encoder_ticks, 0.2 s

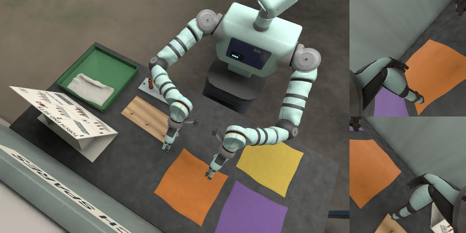R joints 65 38 -46 91 70 -102 87, 597 -127 133, 0 0 -100, 100 -4 0, 75, tips 13 -4 105, 18 83 105, 3 83 105. L joints 61 24 -34 85 62 -107 78, 605 84 134, 0 -1 -100, -100 3 0, 76, tips 13 5 104, 18 -84 105, 3 -84 105. Torso joints 278. Base. Camera 848 11 1028, -38 -19 -91, -48 88 2
2787,2479,1529,3080,2841,888,3040,75,13,-4,105,18,83,105,3,83,105,2748,2326,1662,3016,2749,829,2936,76,13,5,104,18,-84,105,3,-84,105,278,0,0,2048

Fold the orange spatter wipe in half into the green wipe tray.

2793,2443,1517,3019,2797,933,3016,75,13,-4,105,18,83,105,3,84,105,2747,2333,1657,2964,2720,909,2866,76,13,5,105,18,-83,105,3,-84,105,278,0,0,2048
